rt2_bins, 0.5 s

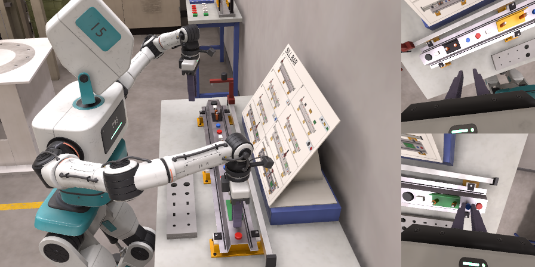R 576 -212 116, 0 -1 -100, 24 -97 1, 17. L 337 350 213, 0 0 -100, 0 -100 0, 30. Base. Camera 648 -1070 982, -16 82 -55, 98 18 -3

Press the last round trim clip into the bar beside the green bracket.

0 128 128 108 128 128 128 255 128 128 128 128 128 128 195 128 128 128
